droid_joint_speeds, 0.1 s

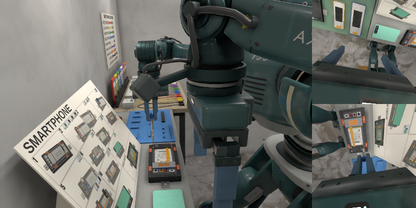R joints 95 31 -85 112 -83 95 164, 389 -79 966, 0 1 -100, 99 12 0, 13. L joints 140 79 -112 129 114 -105 52, 300 315 1051, 0 0 -100, 0 -100 0, 110. Torso joints 343. Base. Camera 368 562 1248, 1 -94 -35, -100 1 -5

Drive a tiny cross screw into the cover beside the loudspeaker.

[0.05, -0.02, 0.04, -0.01, 0.07, 0.05, 0.07, 1.00, 0.00, 0.01, 0.00, 0.01, 0.00, -0.01, 0.00, 0.00, 0.001, 0.000, 0.000, 0.00]
